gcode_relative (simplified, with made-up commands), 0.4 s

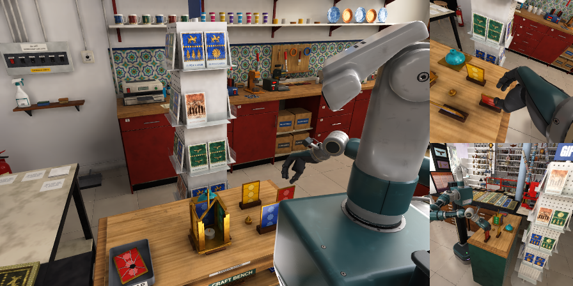R 575 -147 967, -7 38 -92, 98 19 0, 23, tips 15 28 124, 24 66 125, 7 66 125, -10 40 66, -22 39 60. Base. Camera -198 266 1482, 91 -15 -40, -17 -99 -2

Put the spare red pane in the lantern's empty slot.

G91 G1 X-3.9 Y-0.1 Z-19.6
